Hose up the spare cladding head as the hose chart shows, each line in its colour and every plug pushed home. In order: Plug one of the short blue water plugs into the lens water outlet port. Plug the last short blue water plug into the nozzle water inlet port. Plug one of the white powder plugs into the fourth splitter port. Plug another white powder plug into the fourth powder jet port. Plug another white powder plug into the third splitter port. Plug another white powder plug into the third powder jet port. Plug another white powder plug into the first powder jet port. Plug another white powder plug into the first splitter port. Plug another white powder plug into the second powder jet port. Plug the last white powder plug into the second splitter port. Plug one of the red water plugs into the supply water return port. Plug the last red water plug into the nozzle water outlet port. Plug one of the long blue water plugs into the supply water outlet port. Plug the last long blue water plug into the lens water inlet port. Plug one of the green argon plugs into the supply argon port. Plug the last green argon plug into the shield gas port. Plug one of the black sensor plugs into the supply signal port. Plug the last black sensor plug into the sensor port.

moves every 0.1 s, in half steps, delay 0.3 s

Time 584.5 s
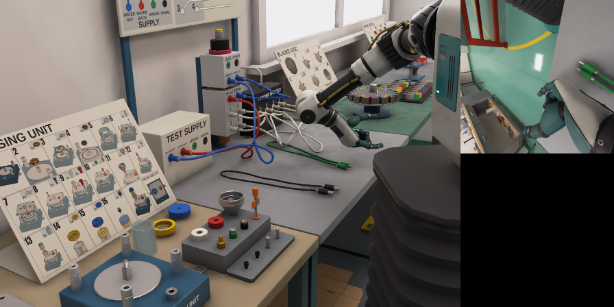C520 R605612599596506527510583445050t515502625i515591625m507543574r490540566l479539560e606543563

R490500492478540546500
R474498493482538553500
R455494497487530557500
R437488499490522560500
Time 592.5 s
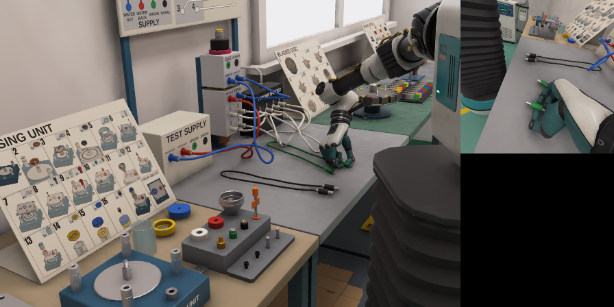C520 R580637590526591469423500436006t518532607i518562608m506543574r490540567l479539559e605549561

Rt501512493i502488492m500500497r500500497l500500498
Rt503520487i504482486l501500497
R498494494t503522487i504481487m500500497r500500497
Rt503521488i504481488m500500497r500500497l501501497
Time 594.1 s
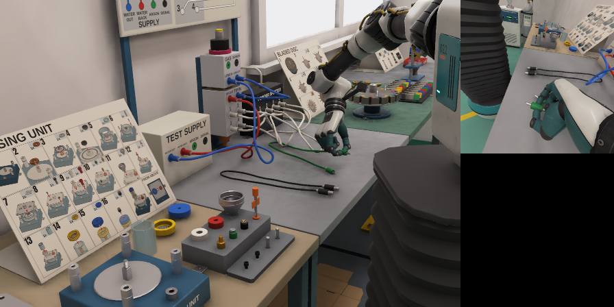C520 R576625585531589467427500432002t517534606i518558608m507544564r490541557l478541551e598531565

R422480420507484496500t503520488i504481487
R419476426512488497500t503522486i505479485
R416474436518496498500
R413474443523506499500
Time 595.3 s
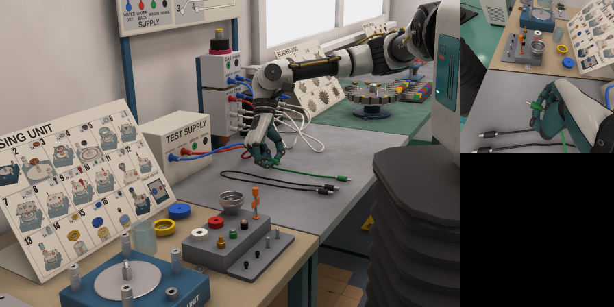C520 R522614545542590487423528443002t518535606i518557608m507545563r490543556l478541551e598549561

R450488512512564499500
R457488515509566499500
R461490517509568499500
R465490519506568498500
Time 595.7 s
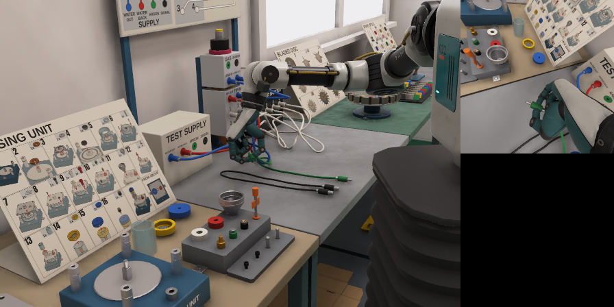C520 R508611545535592480406532486002t518535606i518557608m507545563r490543556l478541551e595560557

R468490521503568501500
R472492523504570502500
R478494524502570503500
R481494525501570504500
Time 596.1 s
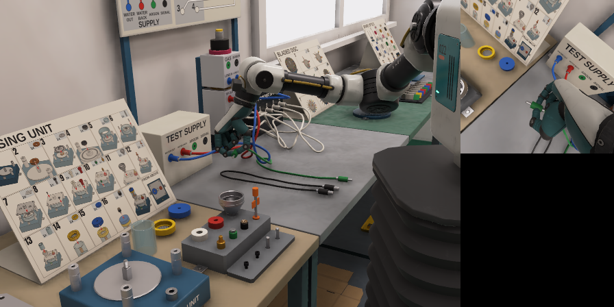C520 R499608549522593469412532535002t518535606i518557608m507545563r490543556l478541551e590570551

R483494528501570504500
R484496530499570506500
R487498531500572507500
R490500531501572509500
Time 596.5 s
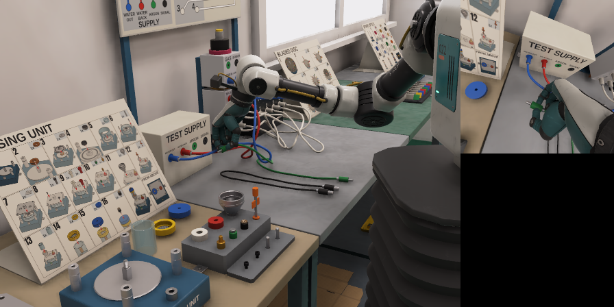C520 R493607553503593464436530571002t518535606i518557608m507545563r490543556l478541551e586576546

R492502532499570510500
R496510534499570510500
R498518537499572510500
R502530539498570508500
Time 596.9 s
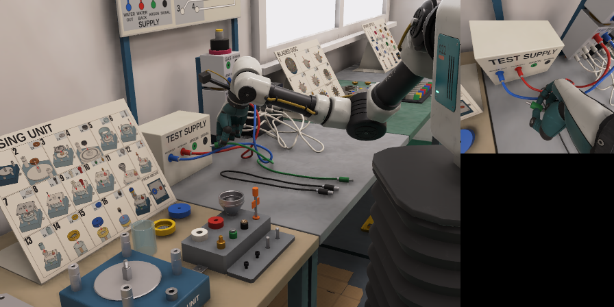C520 R489607561479592468480528594002t518535606i518557608m507545563r490543556l478541551e580582539

R502538539500564507500
R497540538502556506500
R491530533501540504500t502523485i505477484
R483508521501514502500
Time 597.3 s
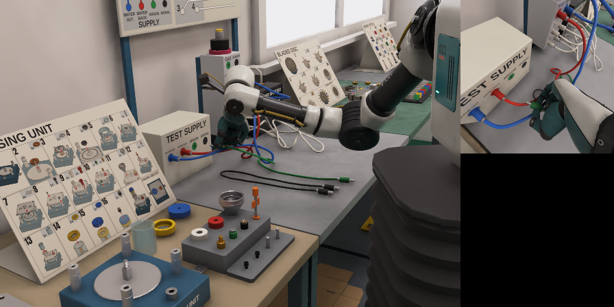C520 R487613571457589486534530589002t518535606i518557608m507545563r490543556l478541551e575586533

R481494511
R489492502500496500500
R499496498500498500500
hold
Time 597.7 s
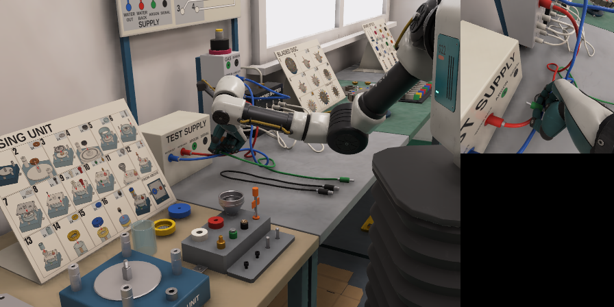C520 R484618578453588496552531580002t518535606i519557608m507545563r490543556l478541551e567586528

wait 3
R500498500
R501498502
hold
hold
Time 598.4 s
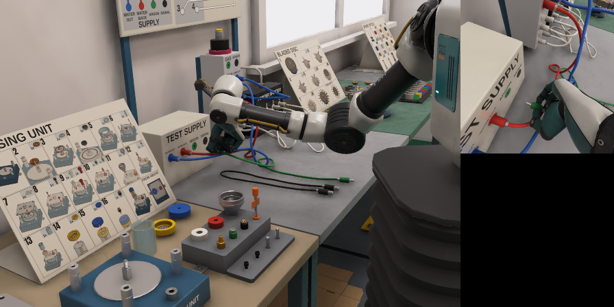C520 R483618578453588496551531580002t518535606i519557608m507545563r490543556l478541551e565585527

hold
R488494511499502498500
R471492522
R464492522
R471496517
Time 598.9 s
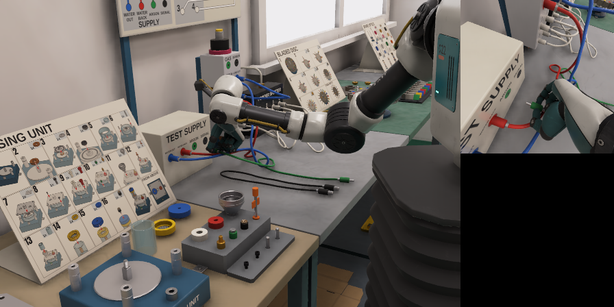C520 R483618579453588496551531580002t518535606i519557608m507545563r490543556l478541551e565585528

R479496512
R487494509
R492494506
R492496503
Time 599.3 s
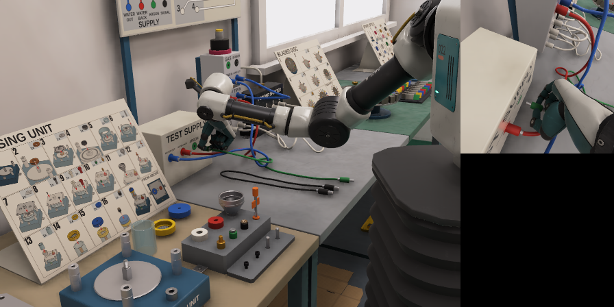C520 R476618584454589495552531580002t517535606i519557608m507545563r490543556l478541551e555580526

R492496503
R492496503
hold
R497496499
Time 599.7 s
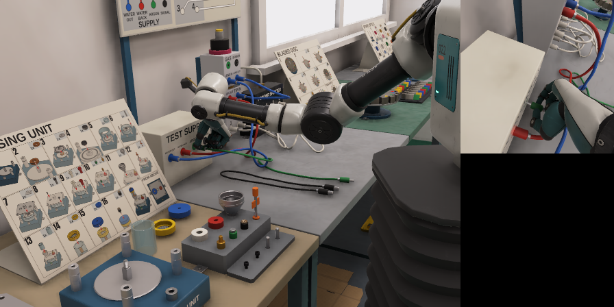C520 R474617585454589496552531580002t517535606i519557608m507545563r490543556l478541551e552578525

hold
hold
R496496501499504498500
R493496500499506498500
R491496501499506498500
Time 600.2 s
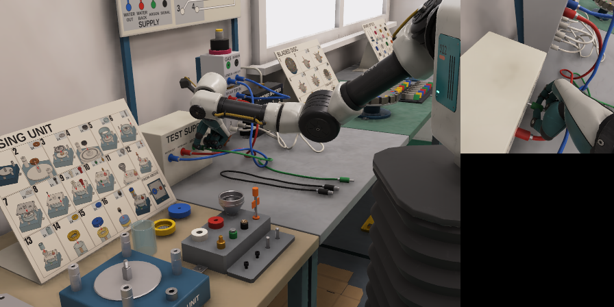C520 R473617586454589496552531580002t517535606i519557608m507545563r490543556l478541551e550577525

R491496501499506498500
R488496503499508498500
R485496503499508498500
R483496504499508498500
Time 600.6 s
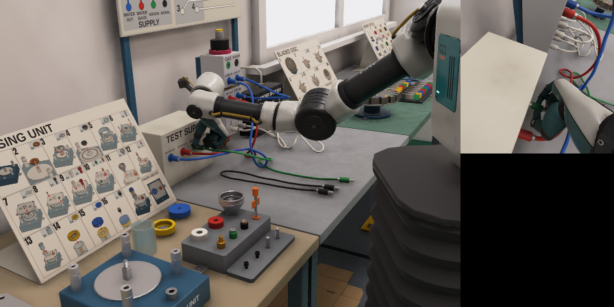C520 R472617586455589497555531577002t516535606i519557608m507545563r490543556l478541551e548575524

R482496505499508498500
R481494503500506500500
R482496502500504500500
hold
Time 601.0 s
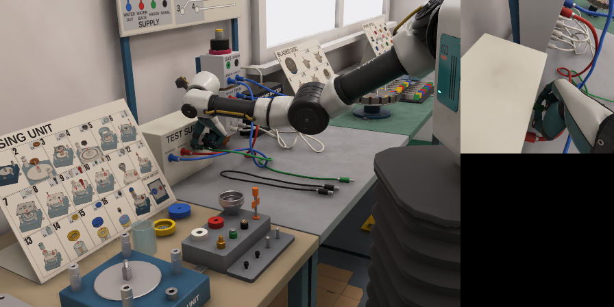C520 R471617587457590498561531573001t514535605i519558608m507545563r490543556l478541551e543571522

hold
R494496499502490503500t506517490i504481488
R501496497503482505500t502506497i501493497
R505498497503480505500t499499500i500501500
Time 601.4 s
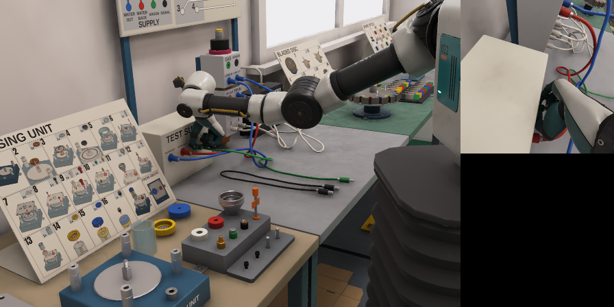C520 R470617587457590500564530571001t513536605i519558608m507545563r490543556l478541551e540567522

R505498497502486503500t499497500i500502500
R503496498499502498500t499495500i500504500
R501492502497514495500t500491500i499508499m500499505r500498503l500500503
R507484503499504498500t502491501m500498507r500499503l500499503
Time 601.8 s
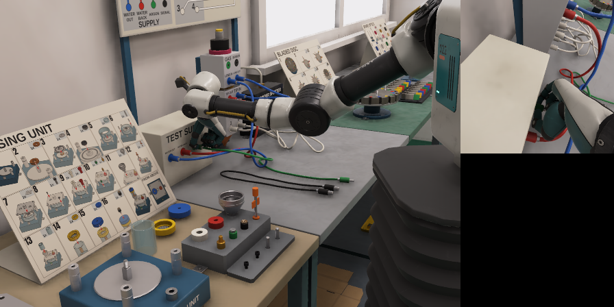C520 R471617587455589498556530577003t514535606i518559608m507545563r490543556l478541551e546573523

R520474501502490503500t503497501i499503500m500498507r500498506l501498506
R540462492501486504500t503501500m500500506r500499503l500499503
R554452480499486503500t502503500i500499500m500500504l500500503
R553456467494468494500m500500503r500500502l500500502
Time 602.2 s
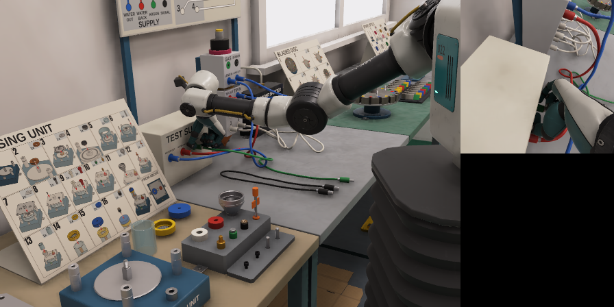C520 R471616588456590498558530575015t514526606i517567608m507544567r490542558l478541553e545572524

R541462458487448487500
R530468456484436484500r500500502
R526472456484432484500r500500502l501500501
R525476459486430486500r500500502
